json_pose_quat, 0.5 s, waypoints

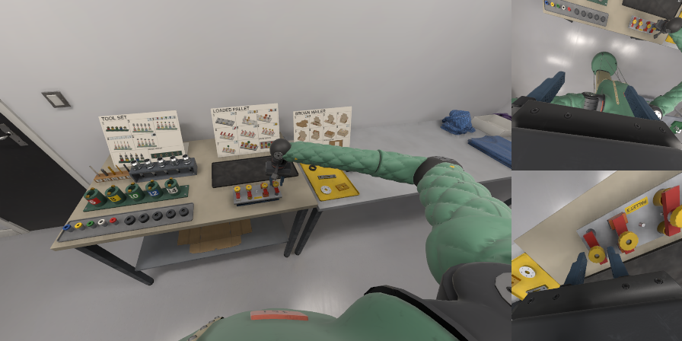R 666 -209 96, 0 0 -100, 24 97 0, 39. L 420 262 870, 0 0 -100, 0 -100 0, 110. Base. Head -10 45. Camera 141 -14 740, 69 -12 -71, -17 -98 0
{"right": {"position": [0.666, -0.209, 0.096], "rotation": [0.001, 0.122, 0.992, -0.001], "gripper": 0.039}, "left": {"position": [0.420, 0.262, 0.870], "rotation": [0.002, 1.000, 0.000, 0.000], "gripper": 0.110}, "base": [0.000, 0.000, 0.000], "head": [-0.175, 0.784]}

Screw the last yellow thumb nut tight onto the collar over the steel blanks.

{"right": {"rotation": [0.004, 0.548, 0.836, -0.001], "gripper": 0.000}, "left": {"position": [0.419, 0.262, 0.870]}}
